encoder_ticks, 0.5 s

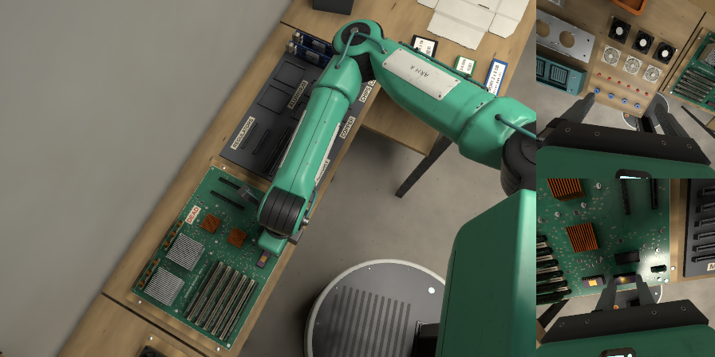R joints 66 38 -87 121 -113 89 -85, 436 -118 16, 0 0 -100, -22 -98 0, 35. L joints 92 65 -83 115 95 -98 51, 511 334 224, 0 0 -100, 0 -100 0, 110. Torso joints 635. Base. Camera 399 97 981, 10 -33 -94, -96 -27 0
2793,2485,1056,3429,762,3064,1085,35,3094,2784,1108,3355,3124,934,2624,110,635,0,0,2048

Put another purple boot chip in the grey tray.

2815,2499,1074,3451,794,3083,1087,0,3094,2784,1109,3356,3124,934,2624,110,635,0,0,2048
